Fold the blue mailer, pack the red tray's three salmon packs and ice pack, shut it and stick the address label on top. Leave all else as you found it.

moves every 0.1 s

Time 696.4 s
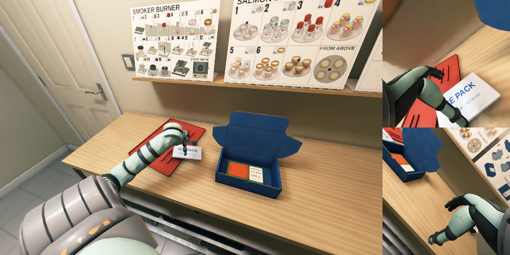C537 R611585261501600507525493597070t513498604i518580606m504580605e612552162 L483623377509599508491509401081t513518600i518403600m503403601e417606313 E543534

hold
L500498499t500500499
hold
hold
hold
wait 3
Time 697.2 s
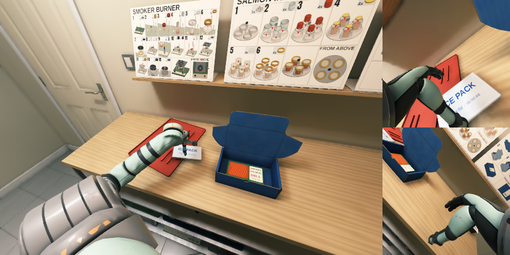C537 R611585261501600507525493597070t513498604i518580606m504580605e612552163 L483622377509599509492509401081t513518599i518403599m503402601e417606313 E543534

L502509498501499501500
L503520497501498502500
L502520498500498502500
L500515499
L498512499
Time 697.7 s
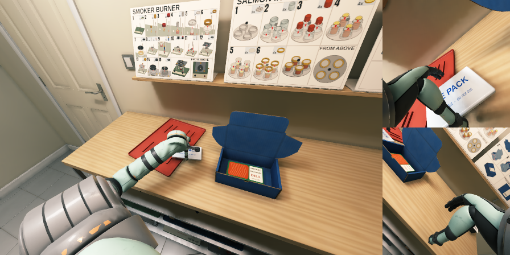C537 R611586261501600507525493597070t513498604i518580606m504580605e612552163 L484632377506599509494510401081t513518599i518403599m503402601e419609311 E543534

L497510499
L498506500
L499501500
hold
Lt500499501i500501501m500503502
Lt500493504i500507504m500509504
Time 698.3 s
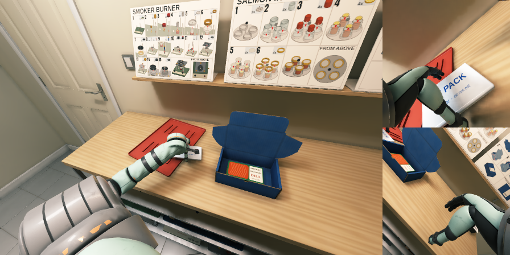C537 R611586261501600507525493597070t513498604i518580606m504580605e612552163 L484634377506599509494510401081t513518599i518403600m503404602e418609309 E543534

Lt500490505i500511506m500513504
Lt500491505i500511505m500512503
Lt500492503i500512503m500510501
Lt500503498i500510501m500501500
Lt500493502i500504501m500502500
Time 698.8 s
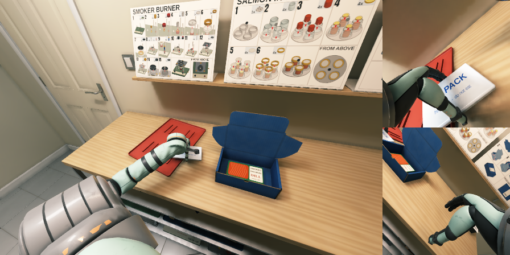C537 R611586261501600507525493597070t513498604i518580606m504580605e612552163 L484634377506599509494510401081t513513602i518418605m503416605e418609310 E543534

Lt500483504i500505502m500503500
L499497499t500474504i499510502m500507500
L499489499499500499500t500478503
L499479500498500496500t500480503i499515502m500509500
L498470500495500491500
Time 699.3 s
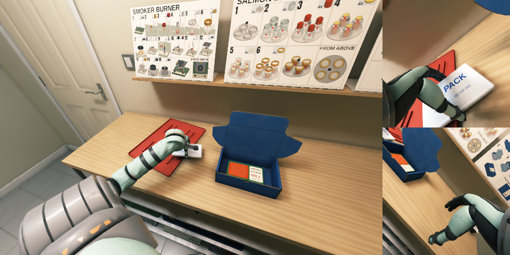C537 R611585261501600507525493597070t513498604i518580606m504580605e612552162 L484628377511599506494507400081t513509603i517416605m503416605e418608310 E543534

L498467500493500488500e494490508
L498477500496500491500
Lt500478503i500512502
hold
hold
